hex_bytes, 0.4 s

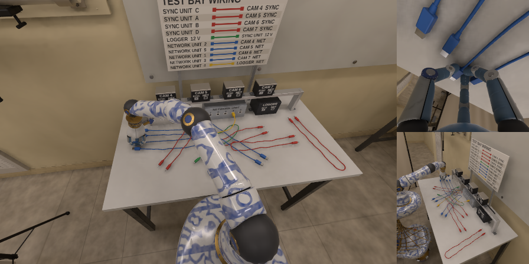R -330 709 522, -21 98 0, 28 6 -96, 7, tips 0 -16 147, 6 6 144, -6 8 144. Base. Head -8 50. Camera 1523, 0 77 64, 100 0 0

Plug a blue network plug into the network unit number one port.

7D67F06BD7F67FB820FFF8007E180D82280E8257E981081A800800800800800
